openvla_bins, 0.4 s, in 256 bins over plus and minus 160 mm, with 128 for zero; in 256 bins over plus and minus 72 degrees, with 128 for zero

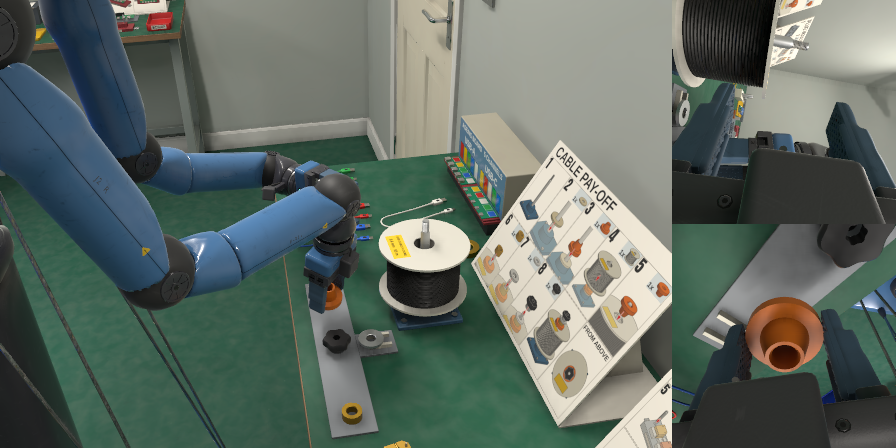R -16 123 1205, -8 74 67, -50 55 -66, 55. L 26 -37 1284, 74 34 -58, -4 -84 -54, 72. Base. Camera 1630, -4 -84 -54

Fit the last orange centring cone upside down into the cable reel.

127 121 121 144 127 144 122 128 128 128 128 128 128 195 128 128 128
